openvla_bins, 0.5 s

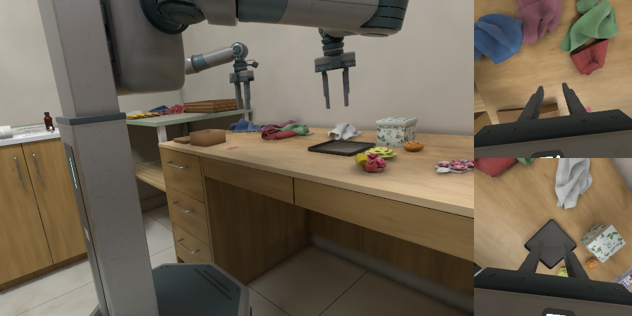R 355 -192 1004, 16 96 25, 97 -10 -24, 50. L 33 -247 1374, 9 97 23, 63 13 -77, 49. Base. Camera 962, -9 -97 -23

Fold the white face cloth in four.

139 131 145 123 78 108 100 128 128 128 128 128 128 97 128 128 128
